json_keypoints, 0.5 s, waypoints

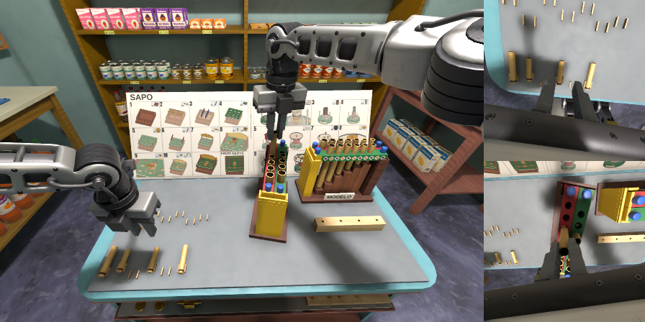R 583 -84 273, 0 0 -100, 21 -98 0, 14. L 398 226 127, 9 -3 -100, -7 -100 2, 27. Base. Head 0 39. Camera 126 0 552, 78 0 -63, 0 -100 0
{"right": {"points": [582.8, -84.2, 392.6, 579.2, -67.6, 272.6, 586.1, -100.4, 272.5]}, "left": {"points": [387.4, 229.0, 246.8, 396.3, 202.5, 127.8, 399.4, 248.9, 126.8]}, "base": [0.0, 0.0, 0.000], "head": [0.000, 0.679]}

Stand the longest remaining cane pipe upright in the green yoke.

{"right": {"points": [582.7, -85.0, 391.4, 579.5, -70.0, 271.5, 585.7, -99.3, 271.4]}, "left": {"points": [429.1, 346.0, 168.0, 388.7, 321.1, 55.3, 387.4, 367.6, 55.1]}}
